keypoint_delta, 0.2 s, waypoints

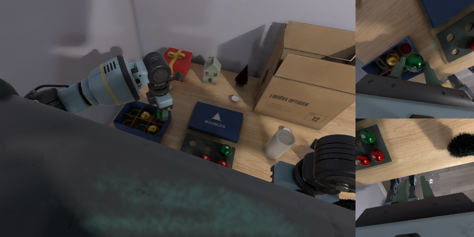R 266 481 105, 0 100 0, 94 -1 -35, 30. L -59 533 411, 1 100 0, 42 0 -91, 47. Base. Head 21 54. Camera 1430, 0 81 58, 100 0 0

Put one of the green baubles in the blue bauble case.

R500500500 L459500523498500503501500495 B500500500 E500500
